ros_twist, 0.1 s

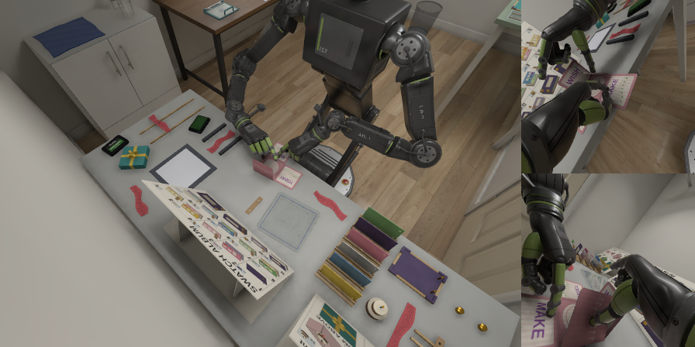R 478 38 82, 16 69 -70, 16 69 71, 74, tips 17 -15 122, 15 105 124, 6 44 75, -10 40 66, -22 39 60. L 362 70 3, 8 -5 -100, -84 54 -10, 0, tips 33 -78 95, 29 -110 121, 5 -40 64, -10 -37 58, -22 -38 54. Base. Camera 888 420 838, -38 -39 -84, -70 72 -3

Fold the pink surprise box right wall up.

right_twist: {linear: {x: 0.001, y: 0.036, z: -0.035}, angular: {x: 0.00, y: 0.00, z: 0.00}}
right_gripper: {position: 0.071}
right_thumb: {thumb_x: -0.004, thumb_y: 0.015, thumb_z: 0.002}
right_index: {index_x: 0.000, index_y: 0.000, index_z: 0.000}
right_middle: {middle_x: 0.000, middle_y: 0.000, middle_z: 0.000}
right_ring: {ring_x: 0.000, ring_y: 0.000, ring_z: 0.000}
right_little: {little_x: 0.000, little_y: 0.000, little_z: 0.000}
left_twist: {linear: {x: 0.000, y: 0.000, z: 0.000}, angular: {x: 0.00, y: 0.00, z: 0.00}}
left_gripper: {position: 0.000}
left_thumb: {thumb_x: 0.000, thumb_y: 0.000, thumb_z: 0.000}
left_index: {index_x: 0.000, index_y: 0.000, index_z: 0.000}
left_middle: {middle_x: 0.000, middle_y: 0.000, middle_z: 0.000}
left_ring: {ring_x: 0.000, ring_y: 0.000, ring_z: 0.000}
left_little: {little_x: 0.000, little_y: 0.000, little_z: 0.000}
cmd_vel: {linear: {x: 0.000, y: 0.000}, angular: {z: 0.00}}
